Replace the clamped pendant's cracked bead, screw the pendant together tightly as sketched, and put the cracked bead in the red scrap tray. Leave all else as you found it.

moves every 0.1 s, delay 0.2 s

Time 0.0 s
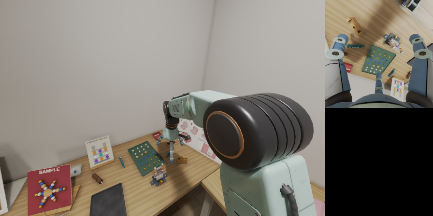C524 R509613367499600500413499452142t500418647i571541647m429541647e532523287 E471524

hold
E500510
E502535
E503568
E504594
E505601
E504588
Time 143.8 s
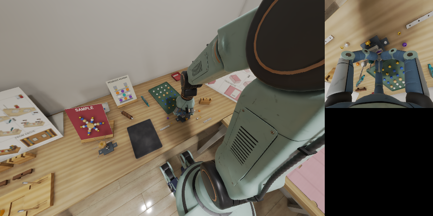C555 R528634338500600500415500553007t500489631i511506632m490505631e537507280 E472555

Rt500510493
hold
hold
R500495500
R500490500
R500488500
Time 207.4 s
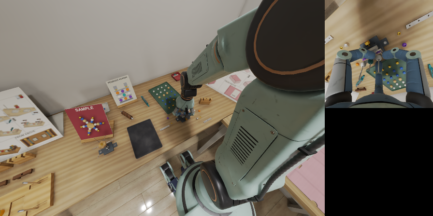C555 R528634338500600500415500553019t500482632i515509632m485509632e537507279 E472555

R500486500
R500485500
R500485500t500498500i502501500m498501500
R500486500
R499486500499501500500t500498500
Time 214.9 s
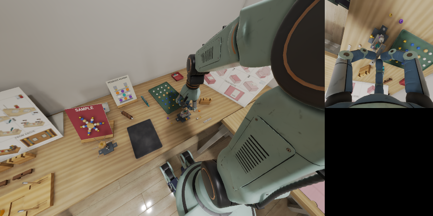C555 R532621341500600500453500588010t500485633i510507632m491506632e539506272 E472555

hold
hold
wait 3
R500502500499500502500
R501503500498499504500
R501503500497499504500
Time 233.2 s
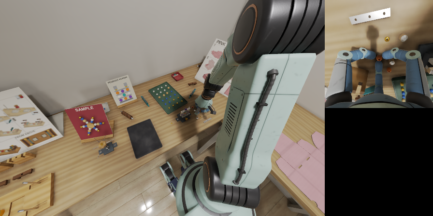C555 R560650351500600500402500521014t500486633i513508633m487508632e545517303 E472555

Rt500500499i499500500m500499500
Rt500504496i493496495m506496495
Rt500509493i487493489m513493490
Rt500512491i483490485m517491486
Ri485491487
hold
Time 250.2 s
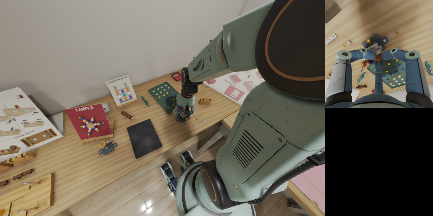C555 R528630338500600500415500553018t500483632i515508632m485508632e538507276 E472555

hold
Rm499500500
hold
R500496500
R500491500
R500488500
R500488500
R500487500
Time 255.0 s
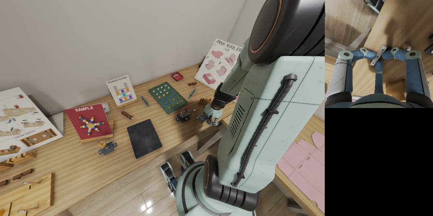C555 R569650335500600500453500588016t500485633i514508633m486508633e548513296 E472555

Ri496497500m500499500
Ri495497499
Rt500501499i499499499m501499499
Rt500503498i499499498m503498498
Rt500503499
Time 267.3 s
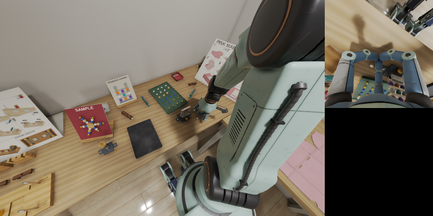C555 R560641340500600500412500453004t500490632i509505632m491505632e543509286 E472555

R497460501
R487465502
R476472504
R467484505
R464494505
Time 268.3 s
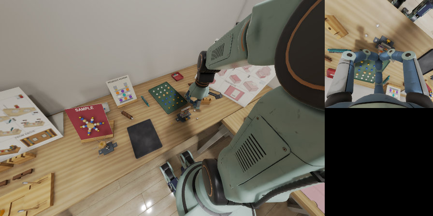C555 R539618343500600500412500453004t500490632i509505632m491505632e539505272 E472555

R499507500
hold
R500501500
hold
hold
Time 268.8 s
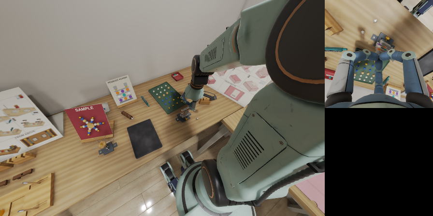C555 R537622343500600500412500453004t500490632i509505632m491505632e539506274 E472555

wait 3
R500501500
R500503500
R500504500
R500504500
R500504500
R500504500
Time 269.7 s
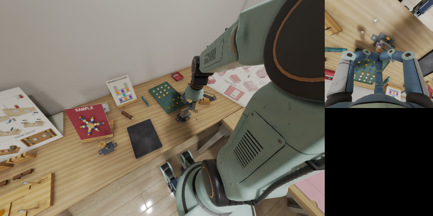C555 R537623343500600500412500453004t500490632i509505632m491505632e539506275 E472555

R500505500
R500506500
R500504500
hold
hold
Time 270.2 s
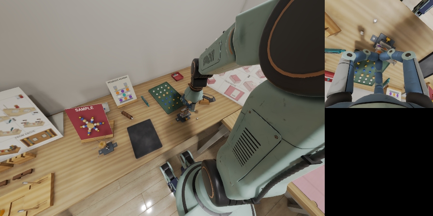C555 R537626343500600500412500453004t500490632i509505632m491505632e539507277 E472555

R500500500i497498498m503498498
Rt500501499i499499499m501499499
Rt500499500i501501500m499501500
Rt500497500i503502500m497502500
Rt500494500i505503500m495503500
Rt500493500i506503500m494503500
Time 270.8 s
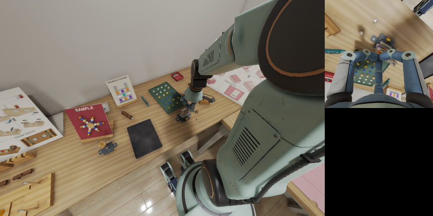C555 R537626343500600500412500453004t500490632i509505632m491505632e539507277 E472555

hold
Rm498502501
Rt500499501i501501501
hold
hold
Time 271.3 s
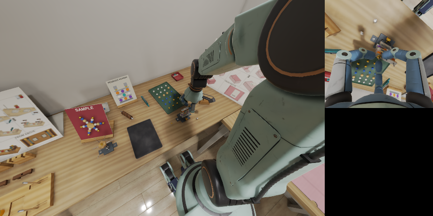C555 R537626343500600500412500453020t500482633i515509633m485509633e539507277 E472555

R500497500
R500494500
R500492500
R499491500
R494490497500505500500
R488489493500513500500
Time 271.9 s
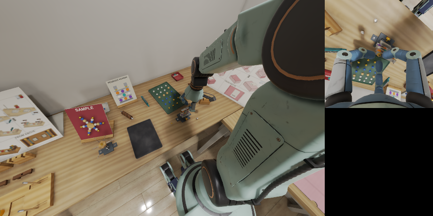C555 R537622343500600500412500453020t500482633i516509633m485509633e539506274 E472555

R482493489500526500500
R476497485500538500500
R469499482500543501500
R465501480500544501500
R466507480500542501500
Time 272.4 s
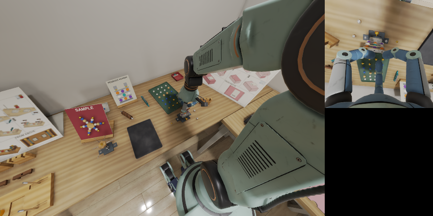C555 R526619336500600500400500503020t500482633i516509633m485509633e540505267 E472555

R470514482500537500500
R480526488500522501500
R489536494500508501500
R496538498
R499534499
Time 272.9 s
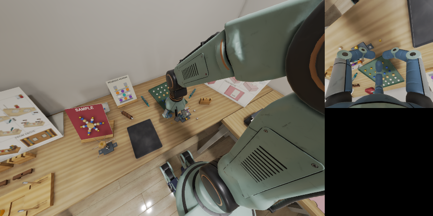C555 R513630329500600500415500552020t500482633i516509633m485509633e538506272 E472555

R501529499
R500523500
R500516500
R500510500
R500505500
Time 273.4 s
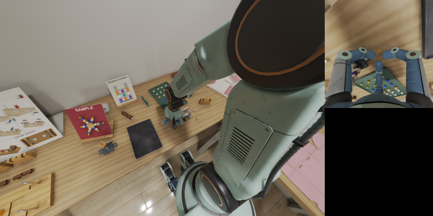C555 R513644328500600500415500552020t500482633i516509633m485509633e533509284 E472555

hold
hold
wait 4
R500503500
R500507501
R500508501
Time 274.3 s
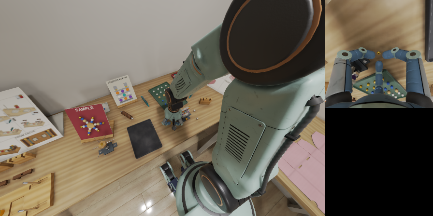C555 R513646328500600500415500552020t500482633i516509633m485509633e532510285 E472555

R500508500
R501508500
R500507500
R500504500
hold
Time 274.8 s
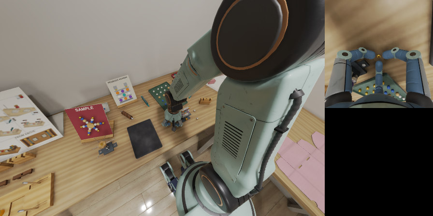C555 R513650329500600500415500552020t500482633i516509633m485509633e531512289 E472555

Rt500505500i496498500m504497500
hold
Rt500505500i496498500m504497500
Rt500504500i496498500m504497500
Rt500504500i496498500m504498500
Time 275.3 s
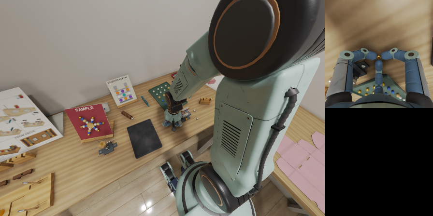C555 R513651329500600500415500552011t500487632i512507632m488507632e530512289 E472555

Rt500504500i496498500m504498500
Rt500504500i496498500m504498500
Rt500500499i498499498m502499498
Rt500502498i496497496m504497496
hold
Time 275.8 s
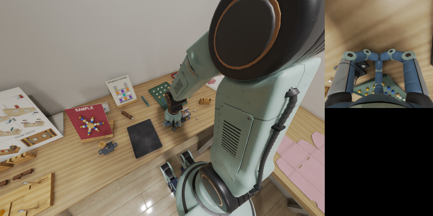C555 R513650329500600500415500552004t500491633i509506633m491505633e531512289 E472555

Ri497498497m504498497
hold
hold
R500498500
R500495500
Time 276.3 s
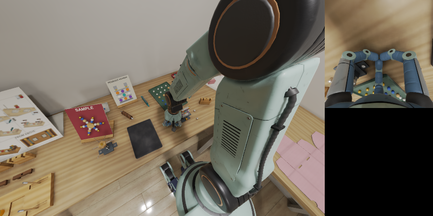C555 R513651329500600500415500552004t500490632i509505632m492505632e530512289 E472555

R500493500
R500492500
R500492500
R500491500
R500486500
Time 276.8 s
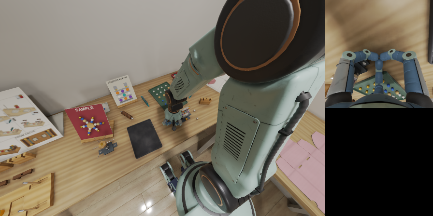C555 R513647329500600500415500552004t500490632i509505632m492505632e532511287 E472555

R500478500
R500469500
R501463501
R502459501
R505458504
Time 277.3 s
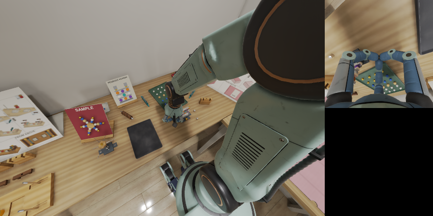C555 R513633329500600500415500552004t500490632i509505632m492505632e537506275 E472555

R515466509i496498498m503497498
R524477515
R527489517
R525498516
R519505512500501499500
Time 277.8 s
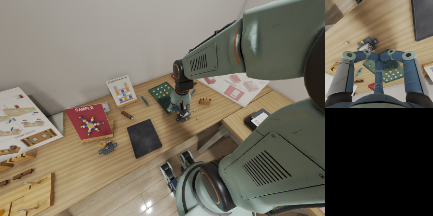C555 R522618334499600500415499552004t500490632i509506632m491504632e541504265 E472555

R512509507
R505509503
R501507501
R500504500
hold
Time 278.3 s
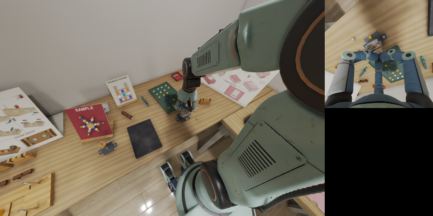C555 R528621338500600500415500553004t500490632i509506632m491504632e539505270 E472555

hold
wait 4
R500501500
R500503500
R500504500
R500504500
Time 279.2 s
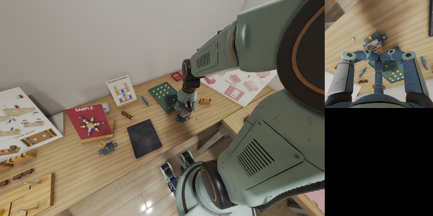C555 R528622338500600500415500553004t500490632i509506632m491504632e539505270 E472555

R500504500
R500504500
R500505500
R500506500
R500504500i497497498m504499498
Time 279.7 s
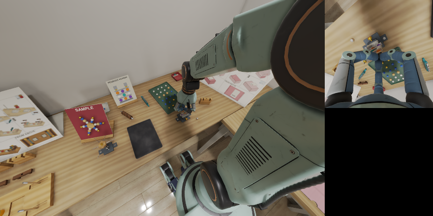C555 R528625338500600500415500553004t500490632i509506632m491504632e539506272 E472555

hold
hold
Rt500502498i498498498m503499498
Rt500501499i499500499m501499499
Rt500499500i501501500m499500500
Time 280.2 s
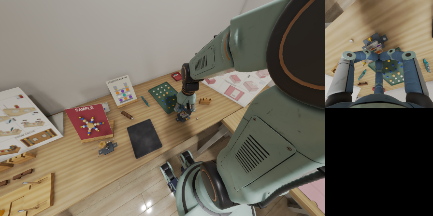C555 R528626338500600500415500553004t500490632i509505632m492505632e539506273 E472555

Rt500497500i503502500m497501500
Rt500494500i505503500m495503500
Rt500493500i505503500m494504500
hold
hold
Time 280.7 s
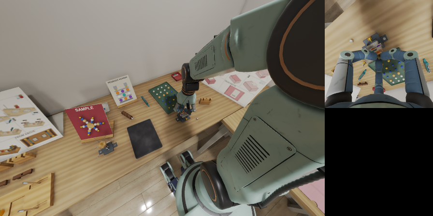C555 R528626338500600500415500553014t500485632i513507632m488507632e539506273 E472555

hold
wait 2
R500498500
R500495500
R500492500
R501490500500499500500
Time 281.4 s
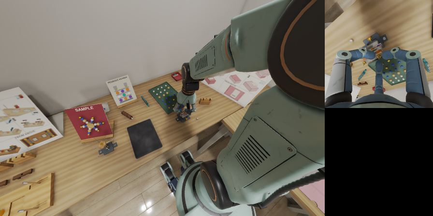C555 R528625338500600500415500553019t500482632i515508632m485509632e539506273 E472555

R505489503500494500500
R511489506500487500500
R518493510499474500500
R524497513499463500500
R531500517500456500500
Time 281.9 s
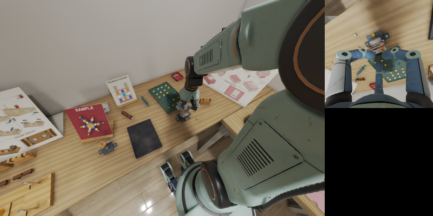C555 R532619340500600500406500534019t500482632i515508632m485509632e539505270 E472555

R534501519500456500500t500500501
R534506519500458499500
R531514517500463499500m499500500
R521526511500477499500
R510535505
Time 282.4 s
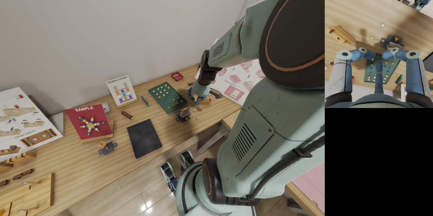C555 R549622350499600499409499459019t500482633i515508632m485509632e540508281 E472555

R503537501
R500534500
R499528500
R500523500
R500515499
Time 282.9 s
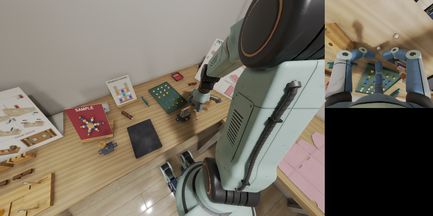C555 R552640351500600499412500453019t500482633i515508632m484509632e542513294 E472555

R500510499
R500505500
hold
hold
hold
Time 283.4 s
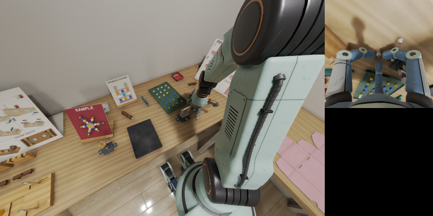C555 R552645351500600500412500453019t500482633i515508632m484509632e542514298 E472555

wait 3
R500503500
R500506500
R500508500
R500508500
R500508500
R500507500
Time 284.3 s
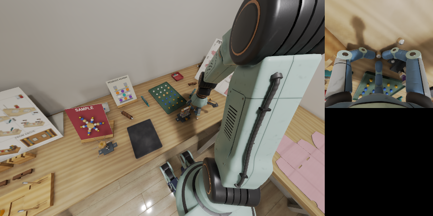C555 R552647351500600500412500453019t500482633i515508632m484509632e542515299 E472555

hold
hold
Rt500505500i496498501m504498501
hold
Rt500505499i496498500m504498500
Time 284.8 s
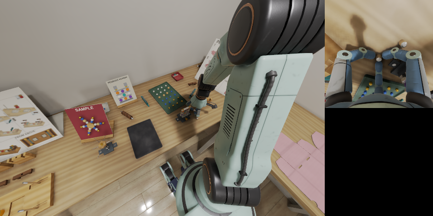C555 R552650351500600500412500453019t500482633i515508632m484509632e542516302 E472555

Rt500505500i495497500m505497500
Rt500502500i497499500m501499500
Rt500501499i497499498m503498498
Rt500502497i495497495m505497495
hold
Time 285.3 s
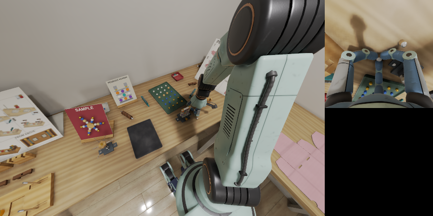C555 R552650351500600500412500453010t500488633i511506634m488507634e542516301 E472555

Ri496498497
Rm504498498
hold
hold
R500496500
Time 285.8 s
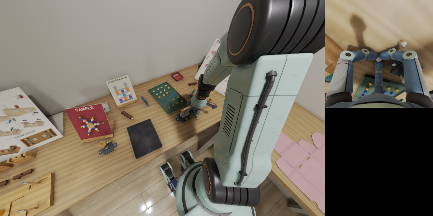C555 R552650351500600500412500453009t500488632i511505632m489507632e542516301 E472555

R500492500
R500490500
R500490500
R500486500
R500481500
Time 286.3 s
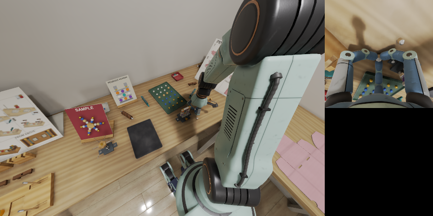C555 R552646351500600500412500453009t500488632i511506632m489507632e542515298 E472555

R500473500
R500467500
R499464500
R499465500
R496469498500499500500
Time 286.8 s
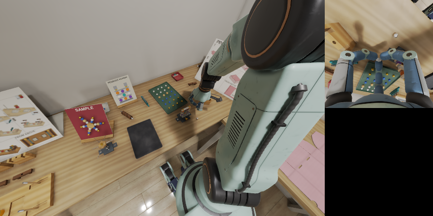C555 R552631351500600500412500453009t500488632i511506632m489507632e541510287 E472555

R493475496500497500500
R489483494499489500500
R486488493499481500500
R484494491500477501500
R483498490500476501500
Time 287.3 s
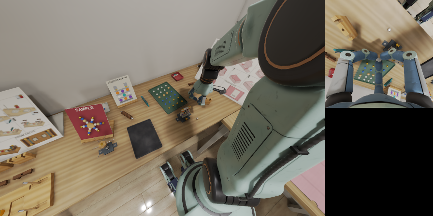C555 R547618349500600500420500440009t500488632i511506632m489507632e540507277 E472555

R483499491500477500500
R483501491499478500500
R486504492499482500500
R491507494500488500500
R495508497
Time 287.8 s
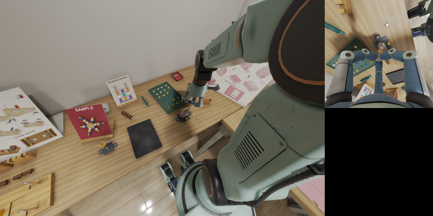C555 R539619344500600500451500413009t500488632i511506632m489507632e539506273 E472555

R498506500500499501500
R500504501
hold
hold
hold
